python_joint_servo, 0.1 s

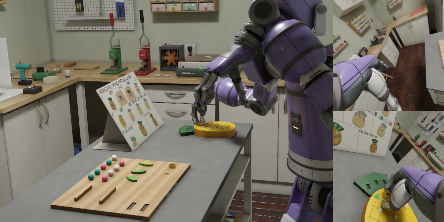R joints -17 36 77 73 26 -65 16, 15 -776 914, -1 1 -100, 8 -100 -1, 30, tips 15 24 124, 23 69 125, 6 70 126, -10 40 63. L joints 89 52 -34 119 70 -113 48, 427 235 1281, 0 0 -100, -100 0 0, 96, tips 15 12 123, 21 -106 124, 4 -106 125, -13 -107 122. Torso joints 520. Base. Camera 954 1235 1569, -35 -90 -26, -93 37 -4
right.servo_j([-0.293, 0.627, 1.350, 1.274, 0.453, -1.131, 0.281])
right.gripper.move(0.030)
right.move_thumb(0.015, 0.024, 0.124)
right.move_index(0.023, 0.069, 0.125)
right.move_middle(0.006, 0.070, 0.126)
right.move_ring(-0.010, 0.040, 0.063)
left.servo_j([1.557, 0.914, -0.591, 2.077, 1.217, -1.980, 0.834])
left.gripper.move(0.096)
left.move_thumb(0.015, 0.012, 0.123)
left.move_index(0.021, -0.106, 0.124)
left.move_middle(0.004, -0.106, 0.125)
left.move_ring(-0.013, -0.107, 0.122)
torso.move(0.520)
base.move(0.000, 0.000, 0.000)

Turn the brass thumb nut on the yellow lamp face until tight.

right.servo_j([-0.406, 0.683, 1.399, 1.101, 0.935, -1.037, -0.363])
right.move_thumb(0.015, 0.023, 0.124)
right.move_index(0.024, 0.069, 0.125)
right.move_ring(-0.010, 0.041, 0.065)
left.servo_j([1.557, 0.913, -0.592, 2.076, 1.216, -1.979, 0.834])
